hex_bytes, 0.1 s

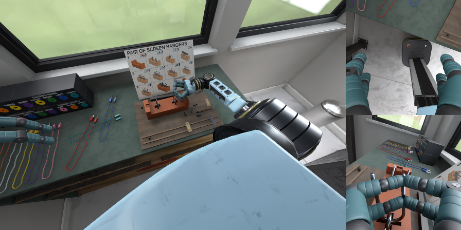R -6 486 442, -94 12 -31, -33 -27 90, 0, tips 19 -6 108, 19 6 108, -19 6 108, -19 -6 108. L -343 250 62, 0 100 0, 81 0 59, 112, tips 19 66 131, 19 -66 131, -19 -66 131, -19 66 131. Base. Head -36 58. Camera 630, 0 85 52, 100 0 0

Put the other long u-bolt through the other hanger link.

7F08227F07FA8258B3FFF800800800800800800800800800800800800800800800800800800000800800800800800800800800800800800800800800800800800
